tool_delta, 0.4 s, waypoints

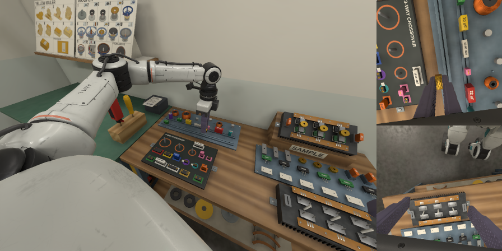R 364 236 25, 0 100 0, -75 0 66, 128. L 77 400 452, 0 100 1, 42 -1 91, 14. Base. Head 41 40. Camera 470, 0 64 77, 100 0 0

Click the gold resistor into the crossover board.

R500500500 L503355488501500500486 B500500500
